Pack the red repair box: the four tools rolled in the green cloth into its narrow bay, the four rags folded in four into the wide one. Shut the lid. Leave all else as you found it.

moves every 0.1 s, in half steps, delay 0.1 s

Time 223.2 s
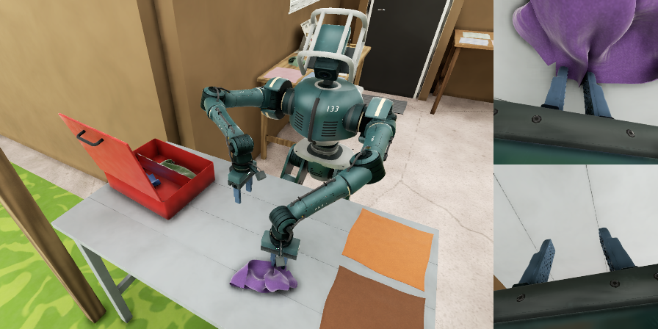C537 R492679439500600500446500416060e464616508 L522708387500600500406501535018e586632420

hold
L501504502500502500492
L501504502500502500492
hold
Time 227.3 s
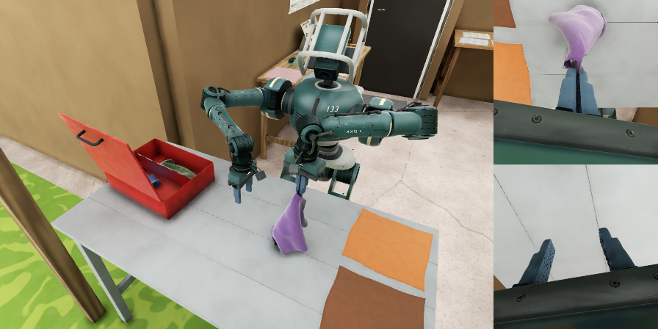C537 R492679439500600500446500416060e464616508 L538650413500600500426500567002e612596422

hold
hold
hold
hold
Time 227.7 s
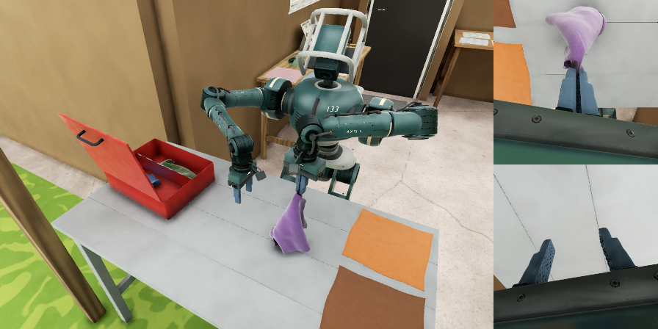C537 R492679439500600500446500416060e464616508 L538650413500600500426500567002e612596422

hold
hold
hold
hold
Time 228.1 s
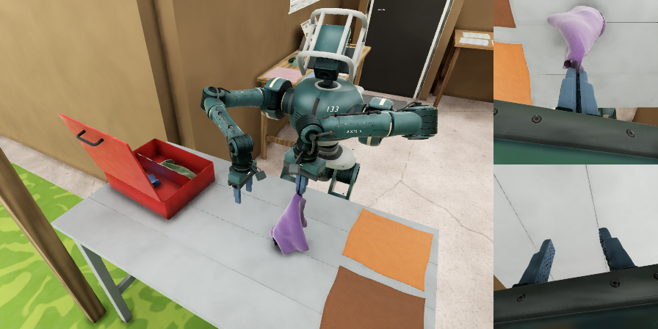C537 R492679439500600500446500416060e464616508 L538650413500600500426500567002e612596422

hold
hold
hold
hold
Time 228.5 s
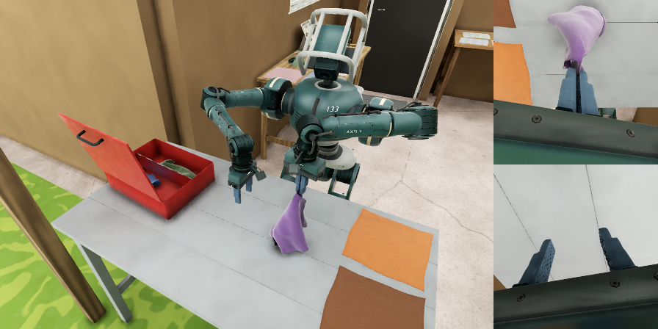C537 R492679439500600500446500416060e464616508 L538650413500600500426500567002e612596422

R517498498490508494500 L497492499500494500500
R532494497478518487497 L495484498500488500500
R537492497472520485500 L495480498500484500500
R537490497474520484500 L495482498500484500500
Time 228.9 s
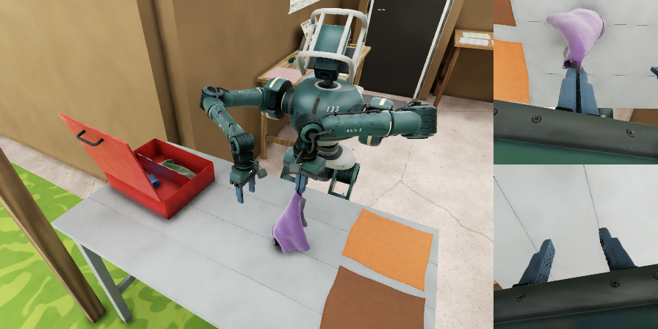C537 R497678439505599489439495421057e461617513 L537648413500600500422500563002e612595422

R538490496474520484500 L494482496500484500500
R537490497474520484497 L495482498500484500500e494486510
R535490498474520484500 L495482498500484500500
R535490498474520484500e487500527 L495482498500484500500
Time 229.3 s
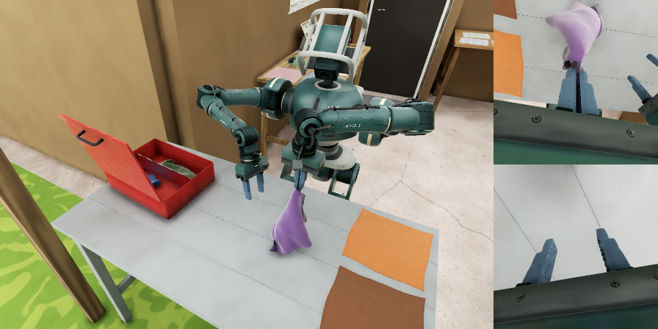C537 R505676438513594469427488433054e457618519 L536644412500600500415500553002e610593424

R536490495472520485500 L495482496500484500500
R536488495472520485500 L495482496500484500500
R535488498474520484500 L495484498500484500500
R535488498474520484496 L493482499500484500500
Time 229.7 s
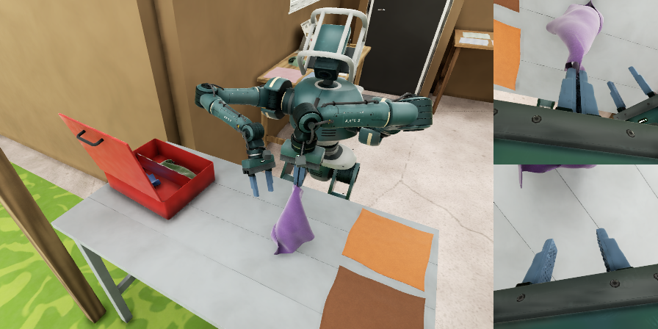C537 R512673437517584448417484447054e455619523 L535640412500600500410500543002e608591425

R535490498474520484500 L494482496500484500500
R535488498473520482500 L494482496500484500500
R532486497474520484500 L495482498500484500500
R532486497474520484500 L495482498500484500500
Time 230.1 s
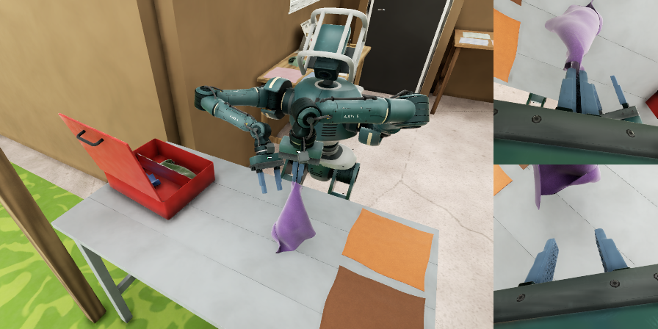C537 R520670437517570431408486463050e454624523 L534637411500600500405500531002e606590427

R532488497472520485500 L496482497500484500500
R533486499472520485496 L495482496500484500500
R531486500472520485500e510544470 L494484496500484500500
R531486500471522483497 L494484496500484500500
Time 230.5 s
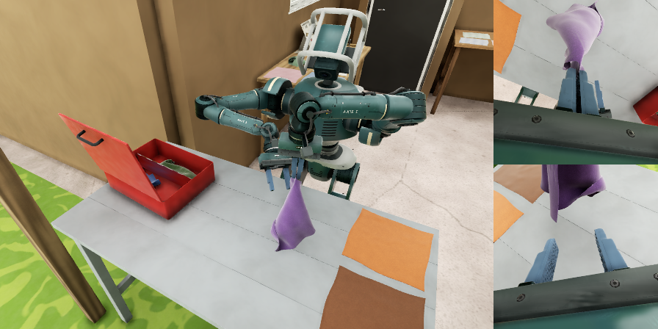C537 R527667437512553416403491480046e455633518 L533633410500600500402500520002e605588428

R530486498474520484500 L495482498500484500500
R529484499475518486500 L495482498500484500500
R518490500484512490500
R507496501
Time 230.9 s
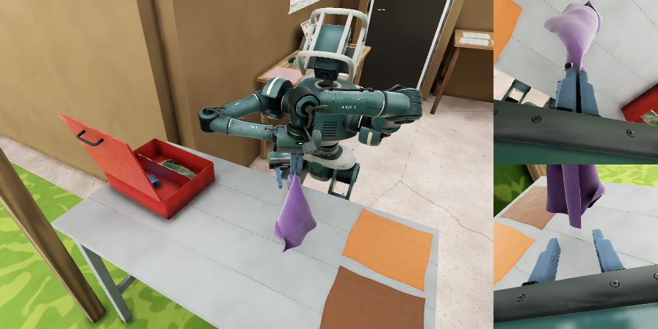C537 R533665437505536407400499495045e460643511 L531629410500600500400500508002e603587430

L500500500
hold
hold
hold
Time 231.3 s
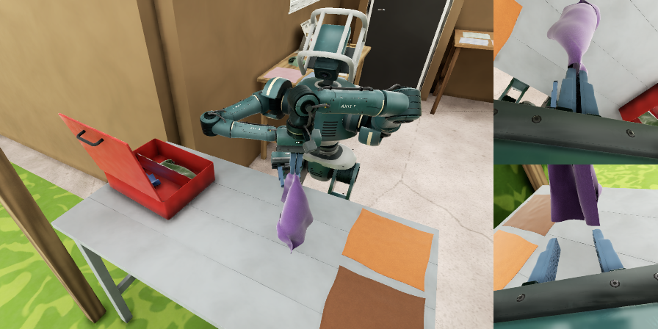C537 R533664437504535406400500496045e460643511 L531629410500600500400500508002e603587430

hold
hold
hold
hold
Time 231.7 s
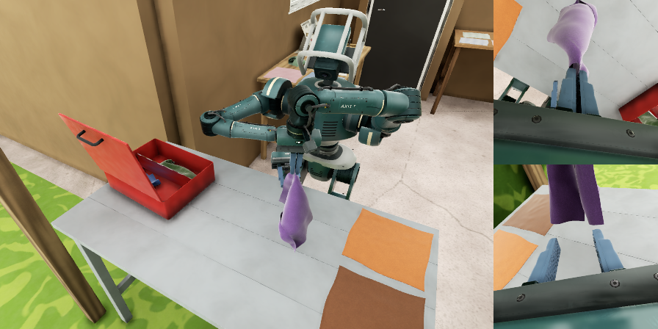C537 R533664437504535406400500495045e460643511 L531629410500600500400500508002e603587430

hold
hold
hold
hold
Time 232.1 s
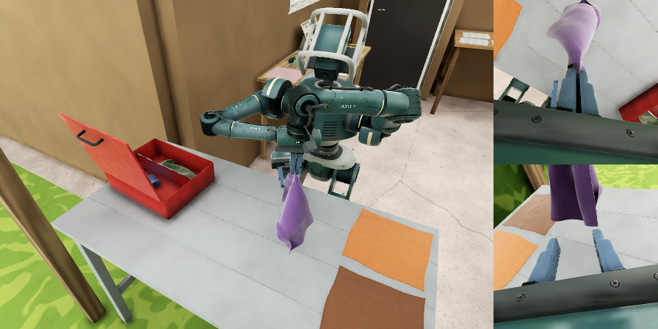C537 R533664437504535406400500495045e460643511 L531629410500600500400500508002e603587430

hold
hold
hold
hold
